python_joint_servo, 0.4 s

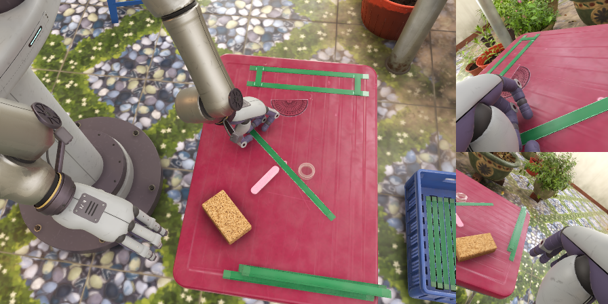R joints -3 46 123 35 -32 -41, 486 -210 712, 0 0 -100, 100 0 0, 106, tips 16 -12 136, 28 115 137, 5 116 138, -18 116 134. L joints -5 92 59 89 -48 -35, 608 147 497, 17 -10 -98, -44 -90 1, 10, tips 17 -28 113, 25 -73 114, 6 -36 99, -11 -30 89. Camera 764 -313 1406, -21 39 -90, 93 36 -6
right.servo_j([-0.057, 0.800, 2.151, 0.618, -0.559, -0.712])
right.gripper.move(0.106)
right.move_thumb(0.016, -0.012, 0.136)
right.move_index(0.028, 0.115, 0.137)
right.move_middle(0.005, 0.116, 0.138)
right.move_ring(-0.018, 0.116, 0.134)
left.servo_j([-0.087, 1.598, 1.029, 1.562, -0.832, -0.604])
left.gripper.move(0.010)
left.move_thumb(0.017, -0.028, 0.113)
left.move_index(0.025, -0.073, 0.114)
left.move_middle(0.006, -0.036, 0.099)
left.move_ring(-0.011, -0.030, 0.089)

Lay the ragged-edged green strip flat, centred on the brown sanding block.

left.servo_j([-0.082, 1.619, 1.008, 1.557, -0.829, -0.603])
left.move_thumb(0.017, -0.028, 0.112)
left.move_index(0.025, -0.074, 0.114)
left.move_middle(0.005, -0.036, 0.099)
